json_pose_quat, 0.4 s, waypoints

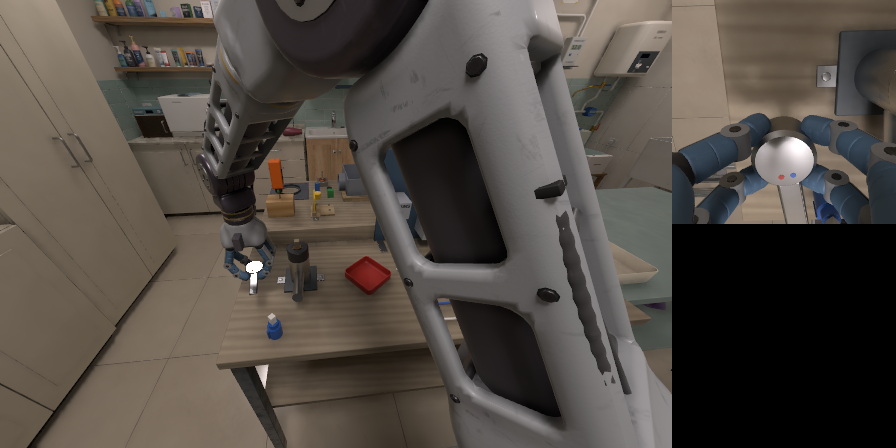R 732 341 94, 0 0 -100, 0 -100 0, 19, tips 21 -16 144, 18 19 145, -18 17 145, -18 -18 145. Camera 322 181 493, 82 -8 -56, -10 -100 0
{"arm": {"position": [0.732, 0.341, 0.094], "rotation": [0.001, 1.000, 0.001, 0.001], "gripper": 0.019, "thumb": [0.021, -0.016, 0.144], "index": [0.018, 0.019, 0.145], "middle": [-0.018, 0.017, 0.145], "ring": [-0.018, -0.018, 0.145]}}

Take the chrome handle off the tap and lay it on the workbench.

{"arm": {"position": [0.723, 0.362, 0.027], "rotation": [-0.001, 1.000, 0.001, 0.001], "gripper": 0.004, "thumb": [0.017, 0.019, 0.121], "index": [0.019, -0.032, 0.104], "middle": [-0.017, -0.032, 0.106], "ring": [-0.017, 0.033, 0.106]}}
